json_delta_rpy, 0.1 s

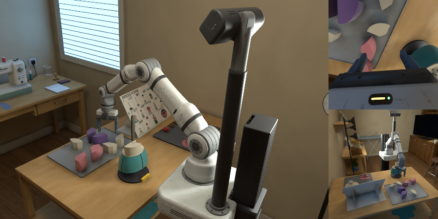R 680 -105 176, -7 11 -99, -93 -37 3, 87. Base. Camera -305 964 977, 46 -78 -42, -86 -52 4

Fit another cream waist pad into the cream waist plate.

{"arm": {"position": {"x": 5.2, "y": -11.3, "z": -8.1}, "rotation": {"roll": 0.4, "pitch": 0.5, "yaw": -5.9}}}
